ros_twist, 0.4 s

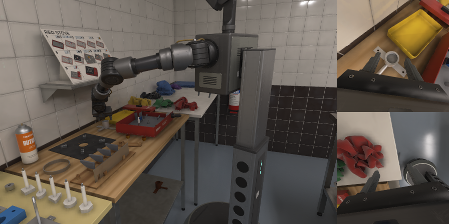R 404 -382 132, 16 -7 -98, -93 -34 -13, 76. L 719 332 71, 53 -47 -71, -66 -75 0, 66. Camera -444 1059 513, 62 -73 -30, -77 -64 -2

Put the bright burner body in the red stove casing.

right_twist: {linear: {x: 0.000, y: 0.000, z: 0.000}, angular: {x: 0.00, y: 0.00, z: 0.00}}
right_gripper: {position: 0.076}
left_twist: {linear: {x: 0.013, y: -0.008, z: -0.048}, angular: {x: 0.00, y: 0.00, z: -0.01}}
left_gripper: {position: 0.066}
